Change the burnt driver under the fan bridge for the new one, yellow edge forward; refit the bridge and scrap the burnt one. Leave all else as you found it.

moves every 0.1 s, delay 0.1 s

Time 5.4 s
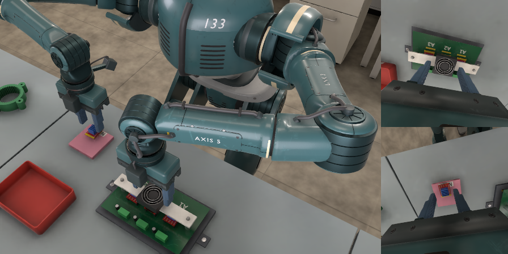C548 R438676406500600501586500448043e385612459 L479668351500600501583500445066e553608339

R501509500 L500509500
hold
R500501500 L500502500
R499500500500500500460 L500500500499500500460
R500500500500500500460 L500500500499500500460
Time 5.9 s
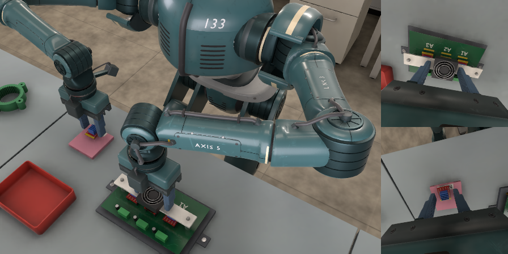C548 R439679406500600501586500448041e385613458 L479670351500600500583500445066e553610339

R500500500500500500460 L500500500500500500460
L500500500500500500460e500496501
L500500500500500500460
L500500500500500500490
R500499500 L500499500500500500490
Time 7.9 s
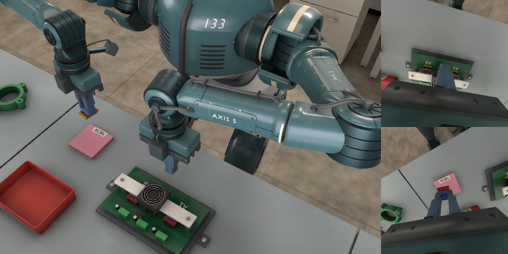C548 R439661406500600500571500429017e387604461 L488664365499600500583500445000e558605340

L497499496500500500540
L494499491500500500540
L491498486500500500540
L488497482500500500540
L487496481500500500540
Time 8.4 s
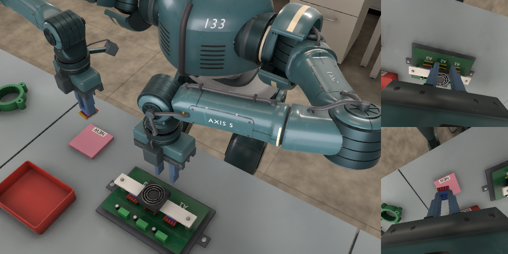C548 R439661406500600500571500429017e387604461 L485664359499600500584500445035e557606340

L487497481
L489497483
L492498487
L495499493
hold
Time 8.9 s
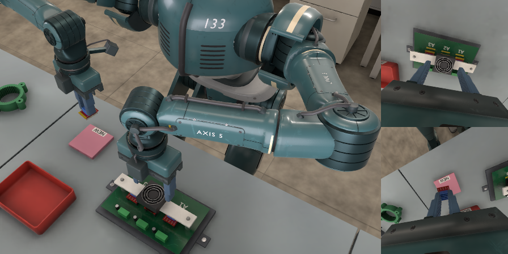C548 R439661406500600500571500429017e387604461 L479662351500600500584500445066e553607340

hold
hold
L500504500501500500500
L500509500
L500514500
L500516500500501500500
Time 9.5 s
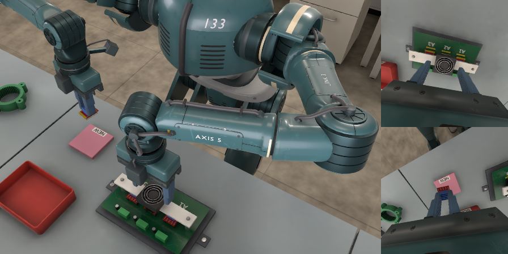C548 R439661406500600500571500429017e387604461 L479666351500600501583501445066e553608339

L500514500e500504499
L500510500e500500500
L500504500e501500500
hold
L500500500500500500460
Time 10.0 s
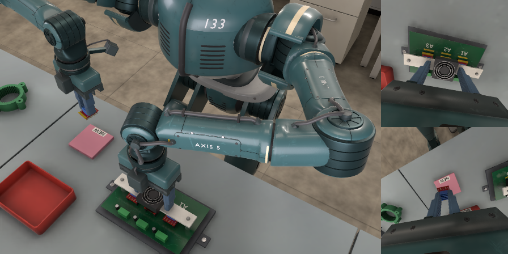C548 R439661406500600500571500429017e387605461 L479670351500600501583501444066e553609339

L500500500500500500460
L500500500500500500460
L500500500500500500460
L500500500500500500490
L500500500500500500490
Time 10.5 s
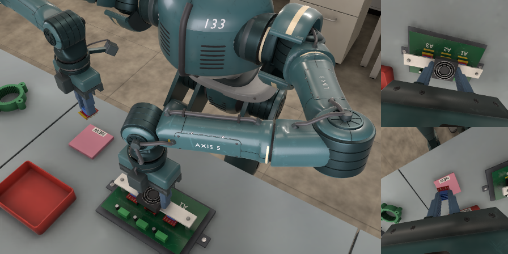C548 R439661406500600500571500429017e387605461 L479670351500600501583501444049e553610339

L500499500500500500490
L500496500
R500500500500502500500 L500493500
R500500500500510500500 L500491500
R500500500500521500500 L500490500
R500500500500534500500 L500490500
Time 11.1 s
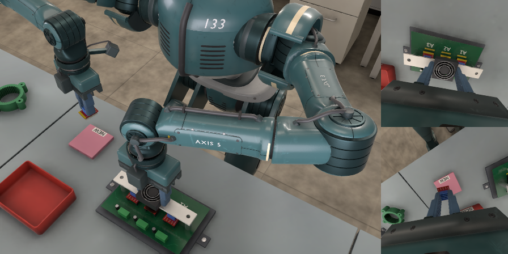C548 R439661406500600500559500419017e387604461 L479667351500600501583501444049e553608339

R500500500499544500500e501493503 L501491501
R500500500499548500500 L504493506
R500500500500549499500 L509494513
R500500500500550499500e503492501 L516498525
R500500500500550500500 L523502535
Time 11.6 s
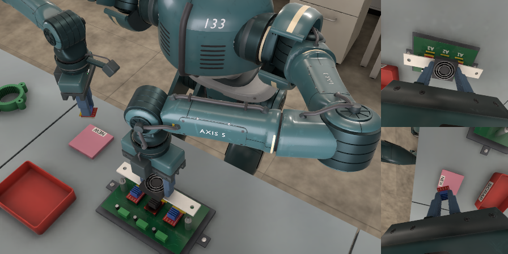C548 R439661406500600500486500401017e387602461 L482663355499600500583501444049e555607340

R501500500500549500500 L527507540
R501500500500549500500 L527512539e511499501
R500500500500550500500 L522523533
R500499500500550499500e503490503 L516533525500499500500
R500500500500550499500 L510535515
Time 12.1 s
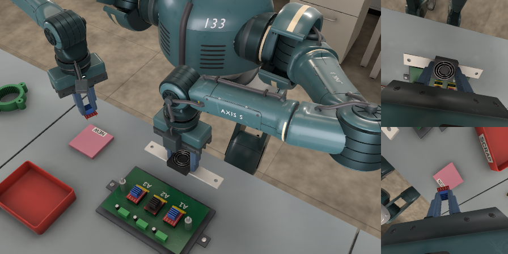C548 R439661406500600500409500459017e389597462 L495673376499600500583501445049e560608339

R500500500500549500500 L505530507
R500500500500549500500 L501521502
R500500500500548500500e504490502 L500512500500500500513
R500500500500540500500 L500505500
R500499500500529500500 L500502500
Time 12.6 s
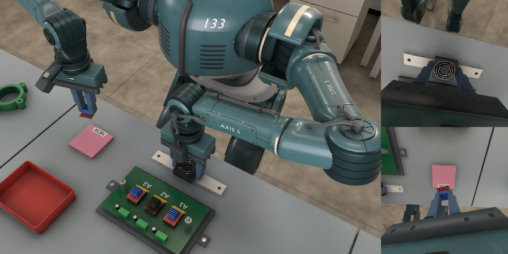C548 R439661406500600500407500537017e390593463 L497683378499600500583501445059e559613338

R500500500500515500500
R500500500500505500500
hold
hold
L500492500
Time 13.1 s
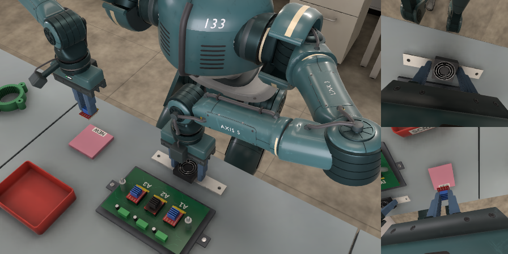C548 R439661406500600500416500555017e391592463 L497683378499600500583501445062e559614338

L499484500
L497473496
L493466489500500500467
L487471479e500485504
L480481471
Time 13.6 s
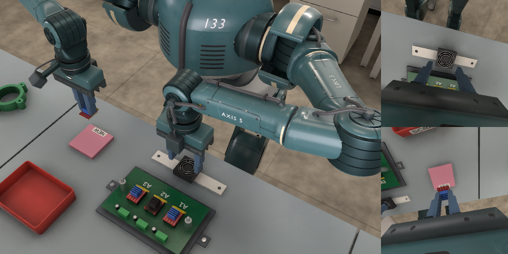C548 R439661406500600500416500554017e391592463 L493670373499600500583501445048e560607339

L475490464
L473497460
L475502463
L480505469
L487509481
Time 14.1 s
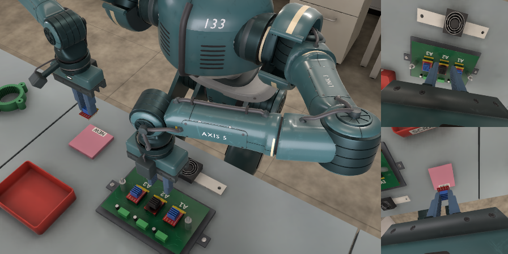C548 R439661406500600500416500554017e391592463 L482668355500600501583501445029e555608339

L494512491e494502500
L498508498
hold
L500500500
hold
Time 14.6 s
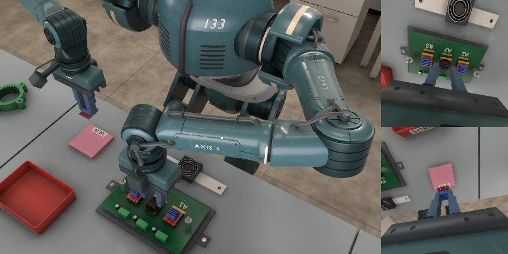C548 R439661406500600500416500554017e391592463 L479671352499600500583501445029e553610339

L500501500
L500505500
L501509499
L501510499
L500509500
L500506500
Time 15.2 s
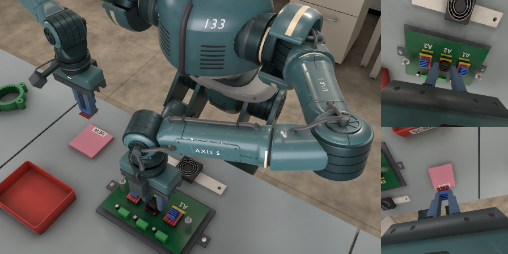C548 R439661406500600500416500554017e391592463 L479675351499600500583501445029e553611339

L500502500
hold
L500500500500500500471
L500500500
hold
hold
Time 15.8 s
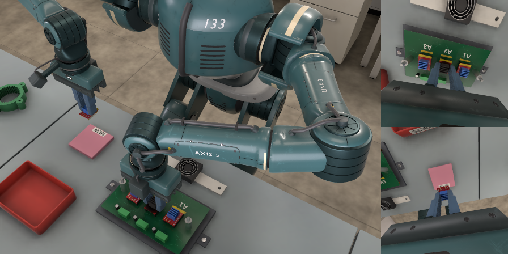C548 R439661406500600500416500554017e391592463 L479676351499600500583501445018e552612339

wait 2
L500499500
L500496500
L500492500
L500488500
R501500499 L500483500
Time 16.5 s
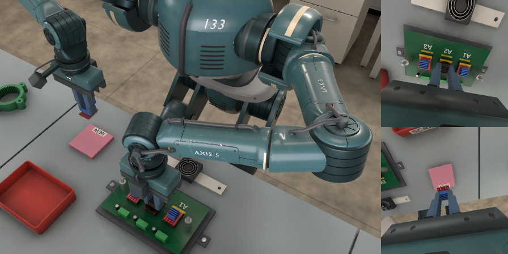C548 R439661406500600500416500554017e391592463 L479673351499600500583501445017e553611339

R505500494 L501477500
R510500487 L502470499
R519500476 L510471494
R526501466 L519479488
R530501460e524493454 L531490480e532498502
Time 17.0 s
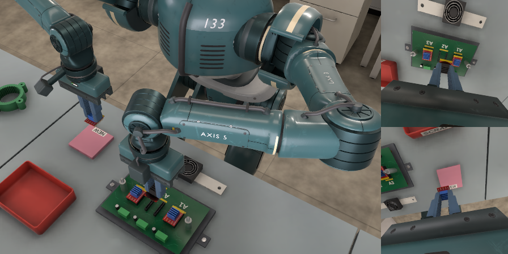C548 R446661396500600500416500554017e396590450 L483660349499600500584501445017e558606340

R531500459e528494455 L539497474e540502503
R532500458e529498457 L543500471e543506505
R532501458e531502460 L544501471e541508507
R532501459 L544500471e538509509
R531500459 L544499471e537509511
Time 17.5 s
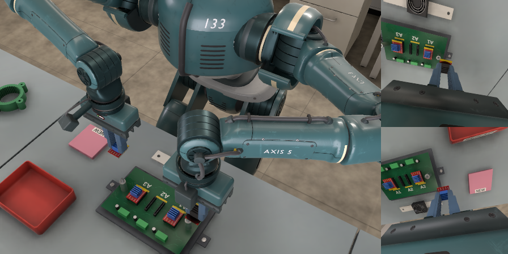C548 R463662374500600501416499554017e412589427 L506660334499600500583501445017e580609343

R531500458 L543499472e534508512
R530501459 L539500474e527508511
R527503464 L530500479e520505509
R522506470 L519500487
R513514481 L509500494
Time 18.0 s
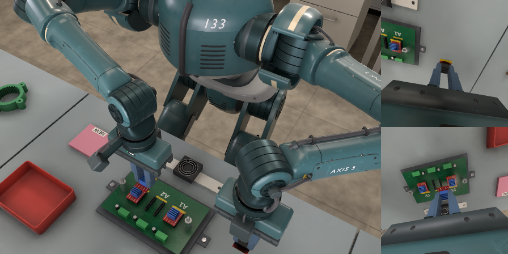C548 R478663354500600500416500554017e431595412 L524659322499600500583501445017e593613348

R505520491
R500519497 L500500500
R500513500500501499500
R500509501
R499506500500500500500
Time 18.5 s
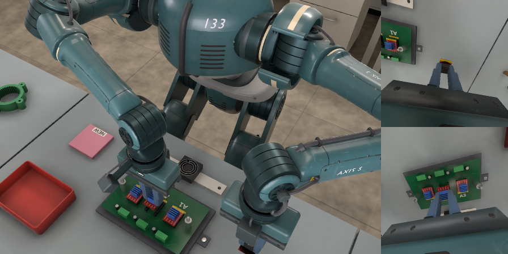C548 R480671352501600500417500555017e432600409 L524660322499600500584500445017e594613348

hold
R500501500
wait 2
R500501501
R500503502
R500506501
